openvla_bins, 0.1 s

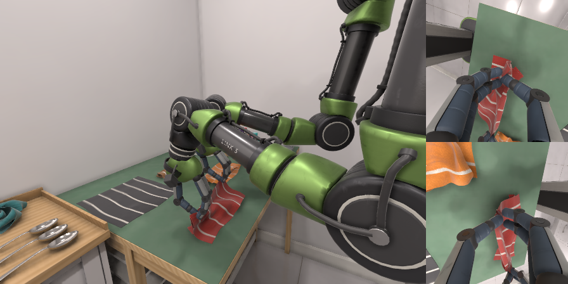R 20 121 665, 34 93 12, 84 -25 -48, 0, tips 0 2 143, 12 17 146, -12 18 146. L -30 170 480, 34 93 12, -89 28 36, 0, tips 0 14 143, 12 0 144, -12 3 145. Base. Camera 1127, -4 -97 -25

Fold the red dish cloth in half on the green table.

121 133 132 127 129 125 0 128 128 128 128 128 128 128 128 128 121 133 132 127 129 125 0 128 128 128 128 128 128 128 128 128 128 128 128
